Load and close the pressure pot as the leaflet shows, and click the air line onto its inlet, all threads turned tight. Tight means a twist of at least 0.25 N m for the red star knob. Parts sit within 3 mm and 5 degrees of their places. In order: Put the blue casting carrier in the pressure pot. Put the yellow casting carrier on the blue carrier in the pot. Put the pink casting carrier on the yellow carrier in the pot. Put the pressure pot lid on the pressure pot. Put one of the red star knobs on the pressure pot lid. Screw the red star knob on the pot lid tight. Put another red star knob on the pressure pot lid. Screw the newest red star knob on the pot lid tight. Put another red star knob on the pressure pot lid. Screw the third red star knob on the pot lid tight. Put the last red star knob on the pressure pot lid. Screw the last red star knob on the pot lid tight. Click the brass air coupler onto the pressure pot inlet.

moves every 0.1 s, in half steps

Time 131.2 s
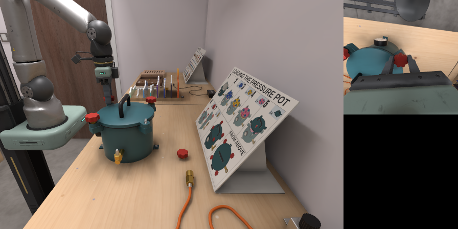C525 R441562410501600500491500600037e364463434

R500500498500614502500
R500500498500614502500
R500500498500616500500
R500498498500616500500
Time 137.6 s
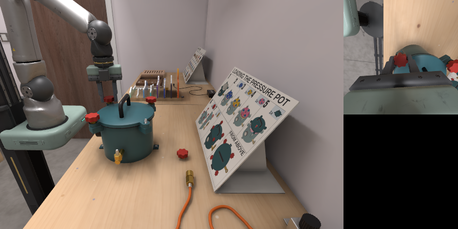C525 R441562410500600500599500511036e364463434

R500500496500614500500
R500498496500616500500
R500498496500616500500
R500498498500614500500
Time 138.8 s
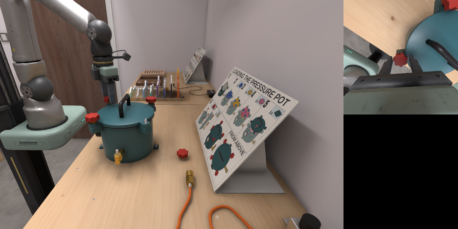C525 R441562410500600500575500433046e364463434

R500500500500390500500
R500500500500388500500
R500500500500388500500
R500500500500390502500
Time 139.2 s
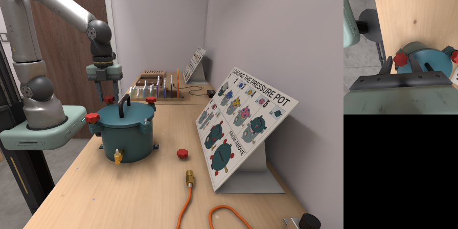C525 R441562410500600500599500513046e364463434

R500500500500390502500
R500500500500390500500
R500500500500390500500
R500500500500390500500
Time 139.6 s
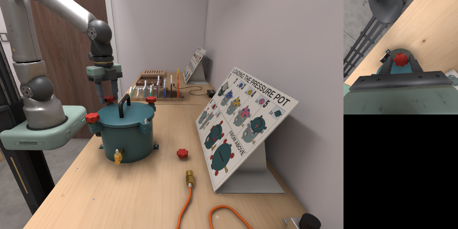C525 R441562410500600500563500577046e364463434

R500500500500390500500
R500500500500390500500
R500500500500390500500
R500500500500390500500
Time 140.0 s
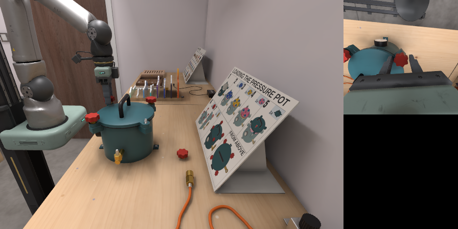C525 R441562410500600500473500596046e364463434

R500500500500390500500
R500500500500388500500
R500500500500388500500
R500500500500390500500
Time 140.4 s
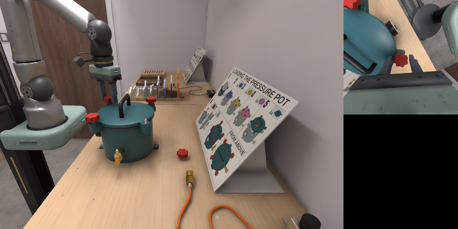C525 R441562410500600500409500542046e364463434

R500500500500390500500
R500500500500390500500
R500500500500394500500
R500500500500414500500
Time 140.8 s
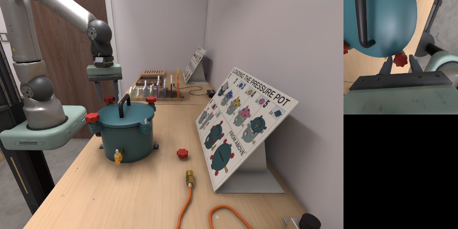C525 R441562410500600500407500463046e364463434

R500500500500438500500
R500500500500466500500
hold
hold
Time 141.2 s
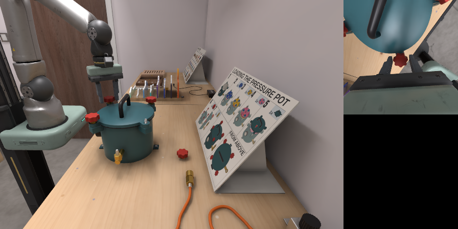C525 R441562410500600500417500444046e364463434

R500500500500500500483
hold
hold
hold
R498500500500506500500
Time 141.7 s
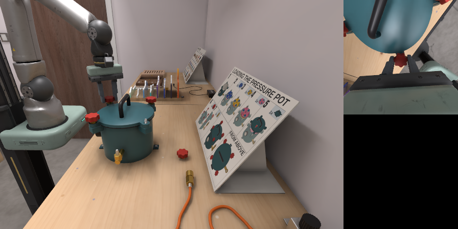C525 R441562410500600500417500443035e364463434

R498500500500524500500
R498500500500548500500
R498500500500578500500
R500500500500600500500
